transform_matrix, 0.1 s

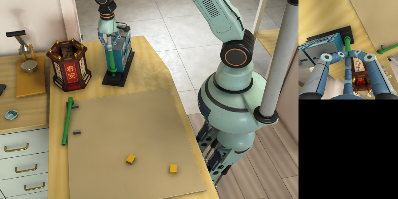R 467 -247 207, 0 0 -100, 91 42 0, 7, tips 0 -10 146, 10 6 146, -11 6 146. Base. Camera 524 940 1046, -14 -70 -70, -98 19 1
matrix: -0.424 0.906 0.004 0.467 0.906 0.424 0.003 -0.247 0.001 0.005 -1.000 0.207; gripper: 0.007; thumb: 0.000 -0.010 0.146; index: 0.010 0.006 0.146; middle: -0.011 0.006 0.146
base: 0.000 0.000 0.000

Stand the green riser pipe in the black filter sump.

matrix: -0.424 0.905 0.041 0.463 0.906 0.423 0.013 -0.248 -0.006 0.043 -0.999 0.197; gripper: 0.000; thumb: 0.000 0.001 0.140; index: -0.005 -0.002 0.136; middle: 0.004 -0.002 0.137
